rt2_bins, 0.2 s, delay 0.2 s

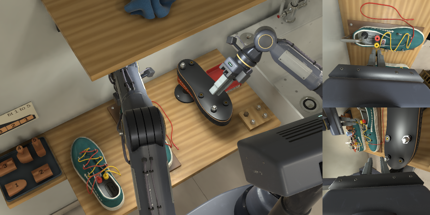R 440 -226 1036, 0 71 -71, 0 -71 -71, 22. L 571 27 949, 0 0 -100, -100 0 0, 4. Base. Camera -103 317 2135, 45 -28 -85, -52 -86 1

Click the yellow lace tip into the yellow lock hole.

0 128 128 128 128 128 128 204 128 127 127 128 128 128 255 128 128 128
